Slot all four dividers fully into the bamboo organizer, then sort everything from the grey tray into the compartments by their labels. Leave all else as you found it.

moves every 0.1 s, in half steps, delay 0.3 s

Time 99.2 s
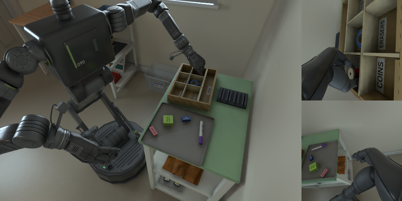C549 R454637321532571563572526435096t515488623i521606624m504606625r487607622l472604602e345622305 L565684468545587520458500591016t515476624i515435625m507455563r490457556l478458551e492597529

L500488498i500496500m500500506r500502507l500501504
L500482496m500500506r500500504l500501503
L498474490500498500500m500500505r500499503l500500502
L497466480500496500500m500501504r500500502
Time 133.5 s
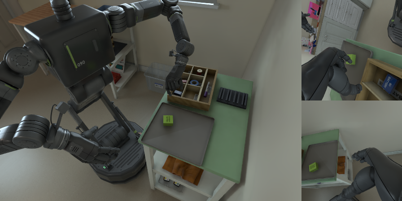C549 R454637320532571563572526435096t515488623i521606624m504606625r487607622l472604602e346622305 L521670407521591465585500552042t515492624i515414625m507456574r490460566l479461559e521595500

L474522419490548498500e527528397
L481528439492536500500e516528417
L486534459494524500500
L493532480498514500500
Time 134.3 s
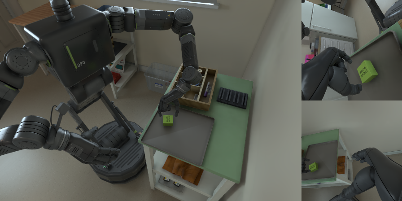C549 R454638320532570563572526435096t515488623i521606624m504606625r487607622l472604602e346622305 L512679379498587450600501498042t515492624i515414625m507456574r490460566l479461559e531603468

hold
hold
hold
L500496502
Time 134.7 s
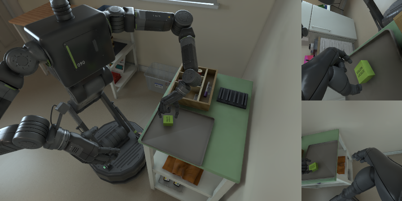C549 R454638320532570563572526435096t515488623i521606624m504606625r487607622l472604602e345622305 L512681379498587450600500497042t515492624i515414625m507456574r490460566l479461559e530604467

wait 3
L500506502
L500514502
L498524502
L498528502
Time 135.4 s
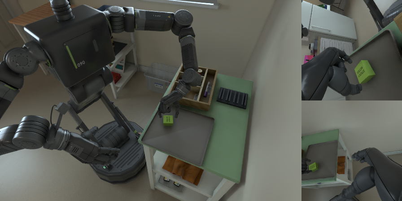C549 R454638320532570563572526435096t515488623i521606624m504606625r487607622l472604602e345622305 L512681379498587450600500497042t515492624i515414625m507456574r490460566l479461559e530604467

L500526502
L500516502
L498508502
hold
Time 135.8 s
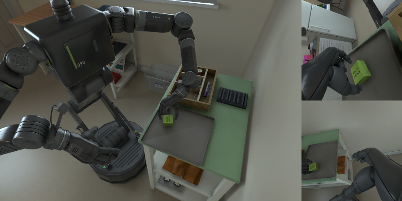C549 R454638320532570563572526435096t515488623i521606624m504606625r487607622l472604602e345622305 L512685379498587450600500497042t515492624i515414625m507456574r490460566l479461559e530607467

hold
Lt500496500i500503500
Lt500494500i500505500
hold
Lt500496500i500505500
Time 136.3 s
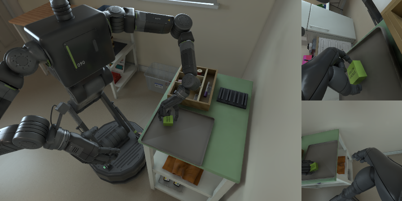C549 R454638320532570563572526435096t515488623i521606624m504606625r487607622l472604602e345622305 L512688379498587450600500497042t515492624i515414625m507456574r490460566l479461559e530608466

Lt500497500i500505500
Lt500497500i500505500
Lt500496500i500505500
Lt500499500i500502500
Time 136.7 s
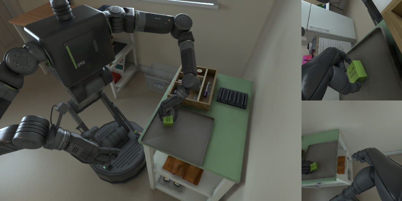C549 R454638320532570563572526435096t515488623i521606624m504606625r487607622l472604602e345622305 L512688379498587450600500497032t515486624i515420625m507456574r490460566l479461559e530608466

Lt500494499i500506499m500500499r500500499l500500499
Lt501489499i501511498m500500497r500500497l500500497
L500496500t501487499i501512498
L500484500t501486498i501513498m500500497r500500497l501500497e502486500
L500468502m500500497r500500497e504478506
L500448502m500500497r500500497l501499498e503470512
